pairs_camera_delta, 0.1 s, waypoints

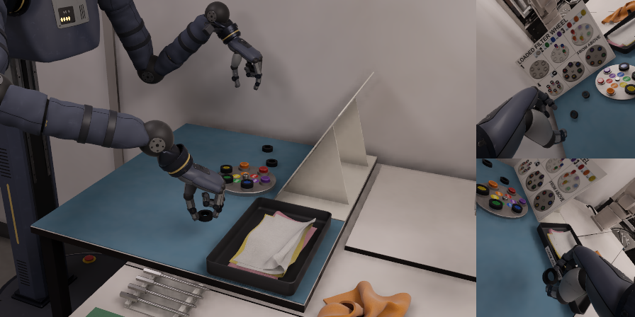R -71 121 1186, -2 91 42, 96 -9 25, 17, tips 15 24 124, 15 67 125, 7 44 68, -10 41 60, -22 41 54. L 26 -222 1607, -2 91 41, -92 -17 34, 27, tips 15 -18 125, 15 -76 126, 6 -43 74, -10 -40 66, -22 -39 59. Base. Camera 670, 2 -91 -41

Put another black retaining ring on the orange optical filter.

R: position x=+13 y=-20 z=+45 rotation rx=+0.0 ry=+1.2 rz=+0.6 grip=-14 thumb thumb_x=+0 thumb_y=+5 thumb_z=-1 index index_x=+0 index_y=-5 index_z=-1 middle middle_x=+0 middle_y=+0 middle_z=+0 ring ring_x=+0 ring_y=+0 ring_z=+0 little little_x=+0 little_y=+0 little_z=+0 | L: position x=+0 y=+0 z=+0 rotation rx=+0.0 ry=-0.2 rz=+0.3 grip=-1 thumb thumb_x=+0 thumb_y=+0 thumb_z=+0 index index_x=+1 index_y=+0 index_z=+0 middle middle_x=+0 middle_y=+0 middle_z=+0 ring ring_x=+0 ring_y=+0 ring_z=-1 little little_x=+0 little_y=+0 little_z=+0 | base forward=+0 left=+0 turn_left=+0.0
